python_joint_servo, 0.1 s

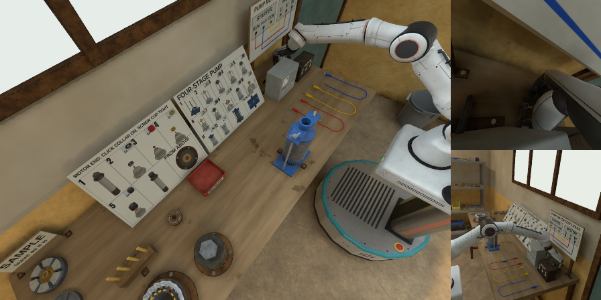R joints 3 52 58 -38 53 25, 855 -85 0, -12 0 -99, 86 -50 -11, 10, tips 24 44 155, 25 89 155, 9 62 105, -14 57 94, -30 56 85. Torso joints 403. Base. Camera 371 864 802, 40 -36 -84, -75 -66 -8
arm.servo_j([0.051, 0.907, 1.017, -0.655, 0.924, 0.439])
arm.gripper.move(0.010)
arm.move_thumb(0.024, 0.044, 0.155)
arm.move_index(0.025, 0.089, 0.155)
arm.move_middle(0.009, 0.062, 0.105)
arm.move_ring(-0.014, 0.057, 0.094)
arm.move_little(-0.030, 0.056, 0.085)
torso.move(0.403)
base.move(0.000, 0.000, 0.000)

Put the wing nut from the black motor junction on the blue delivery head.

arm.servo_j([0.053, 0.909, 1.009, -0.646, 0.936, 0.425])
arm.gripper.move(0.004)
arm.move_thumb(0.024, 0.049, 0.155)
arm.move_index(0.025, 0.085, 0.157)
arm.move_middle(0.009, 0.062, 0.106)
arm.move_little(-0.030, 0.056, 0.084)
